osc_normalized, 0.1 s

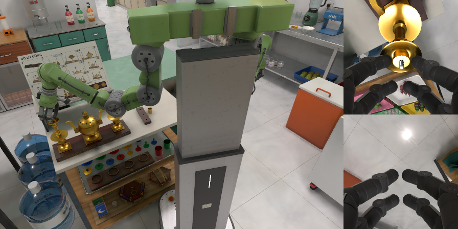R 388 -465 205, 22 -10 -97, 42 91 0, 3, tips 19 -10 146, 18 10 146, -18 10 147, -18 -10 147. L 210 696 231, 3 34 -94, -98 18 3, 23, tips 18 20 145, 18 -19 146, -18 -11 144, -18 11 144. Base. Camera -758 266 901, 78 -14 -61, -20 -98 -3

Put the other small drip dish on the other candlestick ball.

[0.000, 0.000, 0.000, 0.000, 0.000, 0.000, 0.94, 0.000, 0.000, 0.000, 0.000, 0.000, 0.000, 0.000, 0.000, 0.000, 0.000, 0.000, 0.000, -0.003, -0.007, 0.015, 0.000, 0.000, 0.000, 0.44, 0.000, 0.022, -0.001, 0.000, -0.023, 0.003, 0.000, -0.041, 0.006, 0.000, 0.041, 0.006, 0.000, 0.000, 0.000]
